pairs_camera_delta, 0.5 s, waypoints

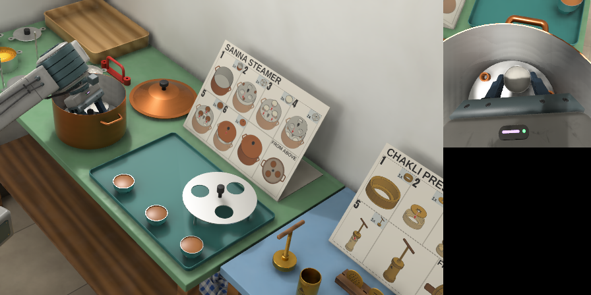R -362 -66 1963, 42 84 35, -50 53 -68, 56. Camera 1271, 8 -77 -64

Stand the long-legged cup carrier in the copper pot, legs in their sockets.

position x=+2 y=-27 z=-23 grip=+13
